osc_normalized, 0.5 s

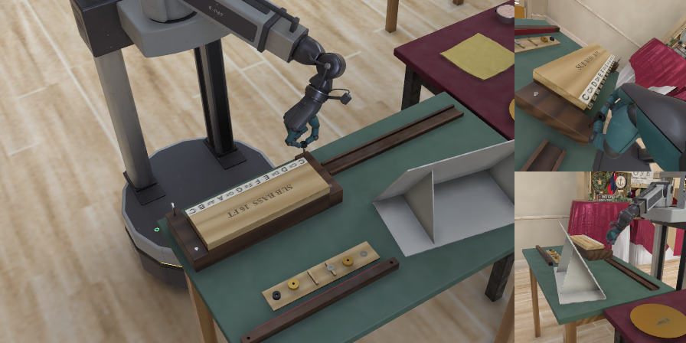R 541 133 90, 13 -2 -99, 1 -100 2, 0, tips 18 33 104, 18 62 105, 7 33 70, -8 29 64, -17 31 57. Base. Camera 1678 -540 1334, -64 30 -71, 48 87 -7

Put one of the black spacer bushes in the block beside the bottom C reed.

[0.000, 0.003, -0.074, 0.000, 0.000, 0.000, 1.00, 0.000, 0.000, 0.000, 0.000, 0.000, 0.000, 0.000, 0.000, 0.000, 0.000, 0.000, 0.000, 0.000, 0.000, 0.000, 0.000, 0.000, 0.000]
